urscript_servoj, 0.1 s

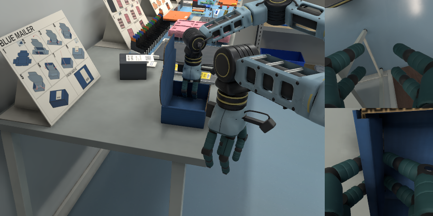R joints 103 39 -124 76 -80 72 123, 558 -297 17, 0 -14 -99, 0 99 -14, 6, tips 19 -11 128, 19 12 129, -19 13 129, -19 -9 127. L joints 130 65 -124 120 -74 85 120, 403 260 141, 0 -1 -100, 34 94 -1, 36, tips 19 26 131, 19 -26 131, -19 -27 131, -19 26 131. Torso joints 616. Base. Camera 401 902 592, 19 -86 -47, -97 -24 4
servoj([1.8035, 0.6740, -2.1711, 1.3210, -1.3900, 1.2551, 2.1495]) # right
rq_move(241) # right
set_thumb([0.019, -0.011, 0.128]) # right
set_index([0.019, 0.012, 0.129]) # right
set_middle([-0.019, 0.013, 0.129]) # right
set_ring([-0.019, -0.009, 0.127]) # right
servoj([2.2734, 1.1368, -2.1604, 2.1029, -1.2938, 1.4823, 2.0924]) # left
rq_move(173) # left
set_thumb([0.019, 0.026, 0.131]) # left
set_index([0.019, -0.026, 0.131]) # left
set_middle([-0.019, -0.027, 0.131]) # left
set_ring([-0.019, 0.026, 0.131]) # left
set_torso([0.616])
set_base([0.000, 0.000, 0.0000])

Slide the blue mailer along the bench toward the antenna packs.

servoj([1.7978, 0.6693, -2.1730, 1.3118, -1.3894, 1.2571, 2.1466]) # right
rq_move(237) # right
set_thumb([0.019, -0.013, 0.128]) # right
set_index([0.019, 0.013, 0.129]) # right
set_middle([-0.019, 0.015, 0.129]) # right
set_ring([-0.019, -0.011, 0.128]) # right
servoj([2.2723, 1.1336, -2.1601, 2.0998, -1.2931, 1.4816, 2.0919]) # left
set_thumb([0.019, 0.025, 0.130]) # left
set_base([0.000, 0.000, -0.0001])
